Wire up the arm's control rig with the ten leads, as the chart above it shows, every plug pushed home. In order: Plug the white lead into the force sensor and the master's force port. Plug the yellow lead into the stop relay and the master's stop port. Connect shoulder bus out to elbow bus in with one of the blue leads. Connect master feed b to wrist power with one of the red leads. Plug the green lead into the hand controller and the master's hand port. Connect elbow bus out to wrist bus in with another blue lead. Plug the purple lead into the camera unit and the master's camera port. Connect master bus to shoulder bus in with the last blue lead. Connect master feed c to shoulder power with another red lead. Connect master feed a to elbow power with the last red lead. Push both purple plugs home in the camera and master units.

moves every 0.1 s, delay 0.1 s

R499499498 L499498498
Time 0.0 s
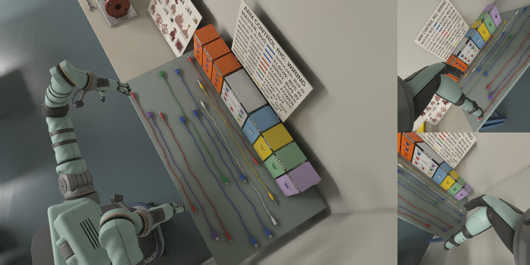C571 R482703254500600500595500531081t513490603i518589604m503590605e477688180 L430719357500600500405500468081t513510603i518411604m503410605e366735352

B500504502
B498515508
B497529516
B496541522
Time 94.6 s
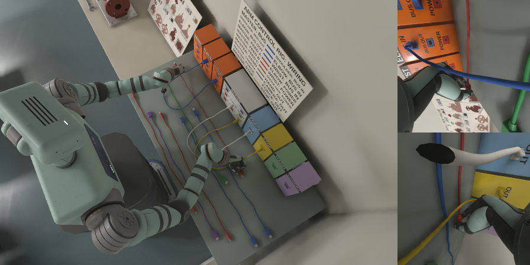C571 R556807304538564434586500550003t512527605i513549606m505536562e487761256 L477801442479564574404500472003t513472604i513450606m506463556e394763384

hold
Rt501512496i502488496m500500497
Rt501510497i502489497
Rt501507498i501493498m500500497
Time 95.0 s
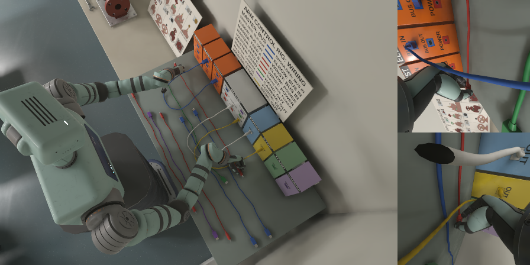C571 R556807304538564434586500550002t512528605i513549606m505537559e487761256 L477801442479564574404500472003t513472604i513450606m506463556e394763384

R499498499t501509498i501491497 L498497499
R497489498t501510497i501489496m500500497 L493491496500501500500
R493477497t501509498i502491497 L486483492500502500500
R483469492500498499500t501508498 L476477486501503500500t500495498i501505498
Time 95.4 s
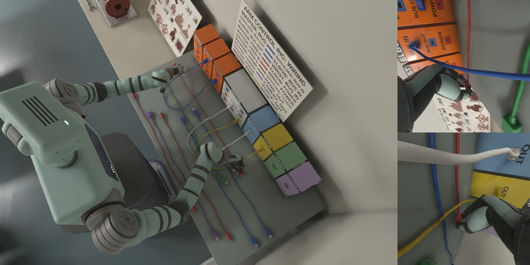C571 R555802304538565434586500551002t512528605i513548606m505537556e486762254 L474798440480565574403500474003t513472604i513450606m506463556e389763383

R473467487500497499500t501509497m500501499 L469474480501503500500t500494498i501506498
R466468483500496500500t501511497i501490497m500501499e481512475 L466474478500503500500t500493498i501507498m500500499
R461471480499495500500t501512496i501489496m500501498e479512473 L465476477500504500500t500492498i501508498m500500498
R459476479499494500500t501513496i501488495e476511472 L464479476501505500500t500491497i501509497
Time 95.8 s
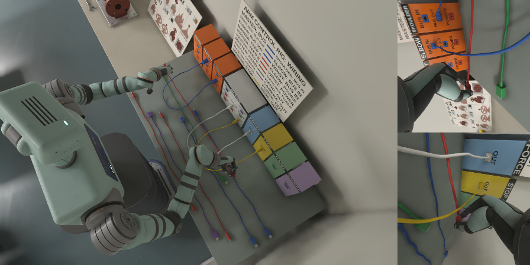C571 R541789297543565437582500557002t513528605i513549606m505538554e477767242 L460787431485565575402501480002t512472604i513450605m506463555e372763380

R457479478499494500500t501513496i502486495e474509472 L462482476501506500500t501490497i502510496
R455482478499493500500 L461484475500507501500m500499499
R454484477499492499500 L461485475500507501500
R454484477499492499500 L461486475500506500500
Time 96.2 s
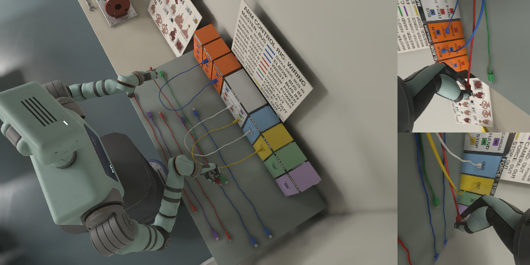C571 R522781288551565443575500566002t513528605i513548606m505538553e465770228 L444780420493564576400500490002t512471604i514451605m506462553e352758377

R457484478499492500500e477499469 L462486475500506500500e454474491
R464487481499493500500e483497474 L468487479500505501500
R473491486499495500500e486497481 L477491485500504501500
R485495493e491498491 L488495492
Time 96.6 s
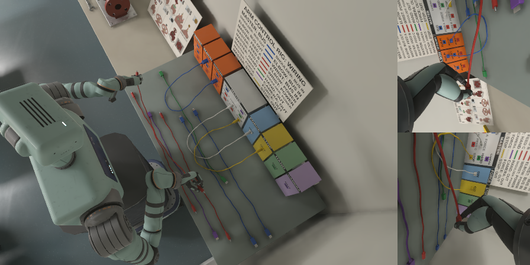C571 R506775280557564449567500574002t513528605i513548606m505538553e457769216 L430776411499564576400500499002t512471604i514451605m506462553e335747373

Lt502491498i501508498
R501499500 L501499500500500500500t501495499i500504499
Lt501496499i500503499m499501501
L500499500i500504499m499501502
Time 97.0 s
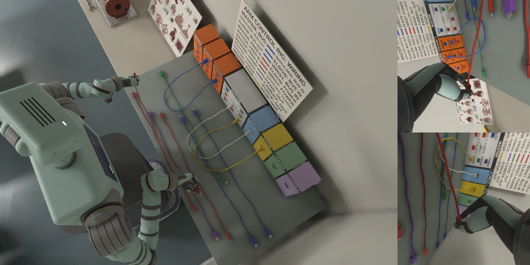C571 R505775280557564449567500574002t513528605i513548606m505538553e456769216 L430775410499564576400500499003t512471604i513450605m506462553e334746372

R500499499
hold
R501500499
L501499499
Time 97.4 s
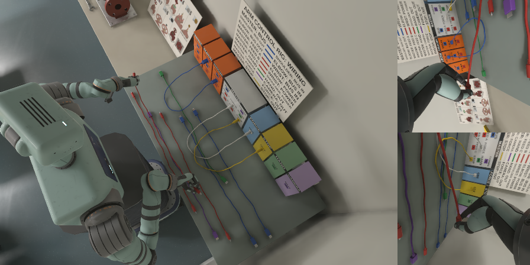C571 R505775280557564448567500574002t513528605i513548606m505538553e456769216 L429775411499564576400500499003t513472604i513450606m505463555e334746372

R501499499
hold
hold
hold
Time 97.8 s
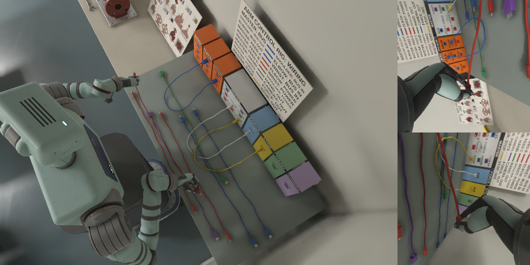C571 R505775279557564448567500574002t513528605i513548606m505538553e457769216 L430775410499564576400500499003t513472604i513450606m505463555e334746372

hold
hold
hold
hold
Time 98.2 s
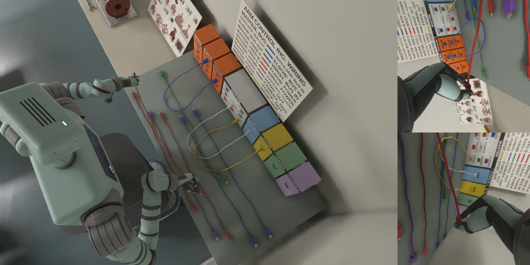C571 R505775279557564448567500574002t513528605i513548606m505538553e456769216 L430775410499564576400500499003t513472604i513450606m505463555e334746372

hold
B501501500
B504508500
B509520500
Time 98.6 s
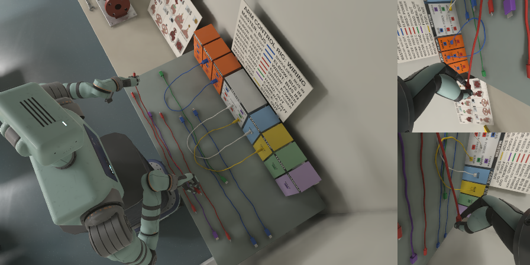C571 R505775280557564449567500574002t513528605i513548606m505538553e457769216 L430775411499564577400500499003t513472604i513450606m505463555e334746372

B514533500
B519544500
B522550500
B523553500
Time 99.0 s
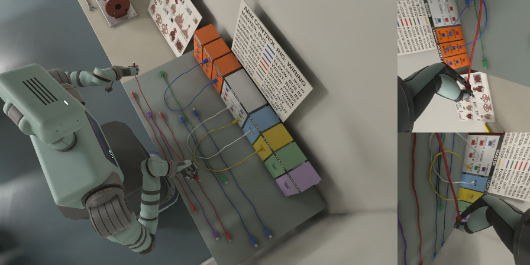C571 R503775300557564448567500574002t513528605i513548606m505538553e454769237 L427775431499564576400500499003t513472604i513450606m505463555e332746393

B522551500
R501500496 B519545500
B516536500
B511524500
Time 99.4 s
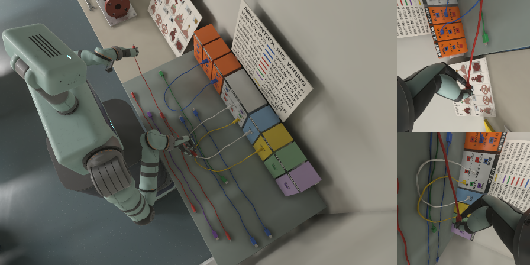C571 R500775321557564448567501574002t513528605i513548606m505538553e452769254 L425776452499565576400500499003t513472604i513450606m505463555e330746411

B505511500
L501496495
hold
hold
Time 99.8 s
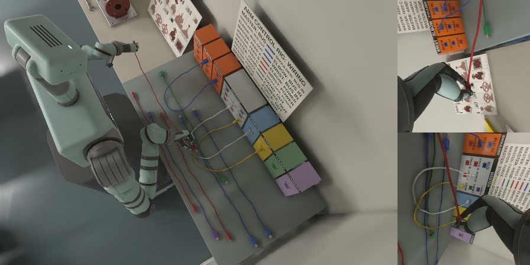C571 R500775324557564448567500574002t513528605i513548606m505538553e452769260 L425775455499564577400500499003t513472604i513450606m505463555e330747418

hold
hold
hold
hold
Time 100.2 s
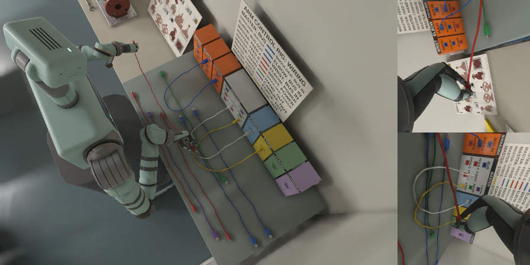C571 R500775325557564448567500574002t513528605i513548606m505538553e452769261 L425776456499565576400500499003t513472604i513450606m505463555e330746418

hold
hold
hold
hold
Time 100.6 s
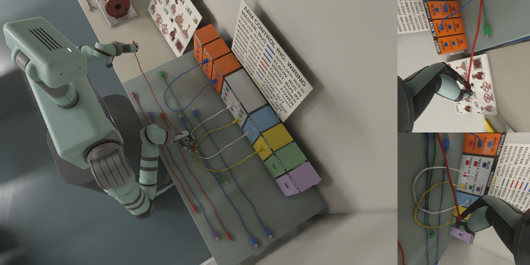C571 R500775325557564448567500574002t513528605i513548606m505538553e452769261 L425775456499564577400500499003t513472604i513450606m505463555e330746418

R505497507500496502500 L508497501498503502500
R510495514499492503500 L516496502497507505500
R516494520499488504500 L524495503495511508500
R520494524499485506500 L530493503494513509500t501495498i501506498m500500501
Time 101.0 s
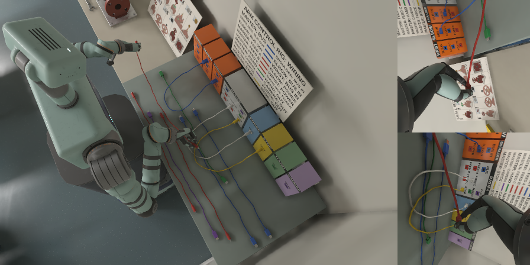C571 R504774330560566454558504581002t513528605i513548606m505538553e457769264 L431774456502568574401494509003t513472604i513450606m505463555e335745428

R521493525499484507500e533494510 L532492503493514510500t501494498i501507498
R520492526499483507500e535491510 L532492503493514510500t501493498i501508497m500500499
R520493526499483506500 L531491503493514510500t501491498i501509497
R519494525499483505500 L530492502493515509500t501490497i502510497m500500498
